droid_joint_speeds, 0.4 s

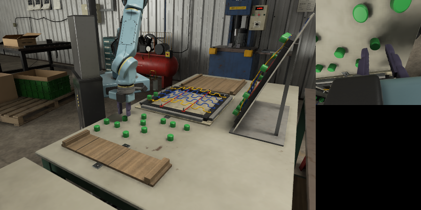R joints 95 47 -19 105 17 37 9, -100 -484 30, 0 0 -100, -51 86 0, 32. Torso joints 546. Base. Camera -365 -1263 375, 43 83 -36, 89 -46 0

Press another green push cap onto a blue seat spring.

[0.03, 0.08, 0.05, 0.01, 0.07, -0.11, -0.01, 0.55, 0.000, 0.000, 0.000, 0.000]
